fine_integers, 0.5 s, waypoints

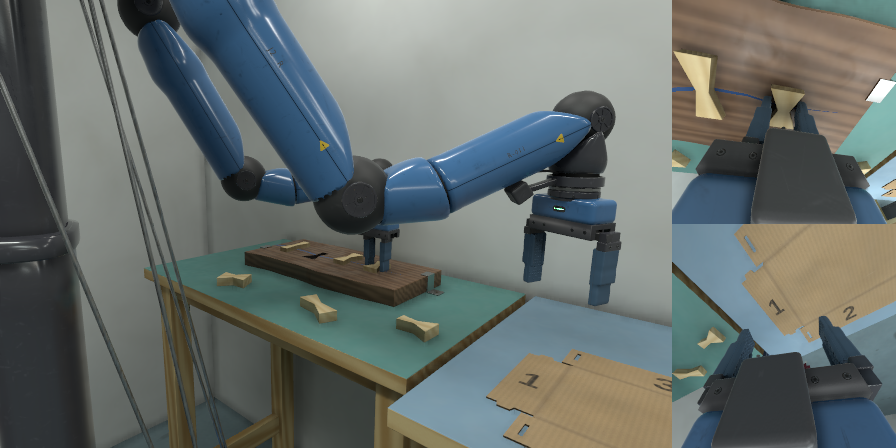R 560 -354 159, 0 0 -100, 0 -100 0, 94. L 562 158 53, 0 0 -100, 39 -92 0, 35. Base. Camera 15 -753 352, 42 89 -18, 90 -43 1
55977,-35374,15920,-31408,0,-21,9400,56207,15790,5254,-30783,-6263,-26,3506,0,0,0

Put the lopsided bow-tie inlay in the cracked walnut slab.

56054,-35364,15927,-31411,0,-18,9400,56147,15526,6857,-30765,-6403,-24,3871,8,-3,-1
